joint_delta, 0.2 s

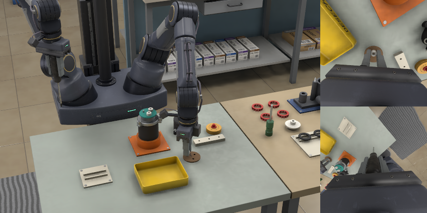R joints 46 -8 55 97 -13 90 -129, 338 -233 326, 0 0 -100, -67 -74 0, 29. L joints -10 47 -9 87 -18 50 69, 533 176 30, 0 0 -100, -80 60 0, 17. Torso joints 531. Base. Camera 1968 -352 1146, -82 24 -52, 30 95 -2

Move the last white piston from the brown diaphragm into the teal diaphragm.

R500499500500500500500490 L485461502491506550496495 B500500500
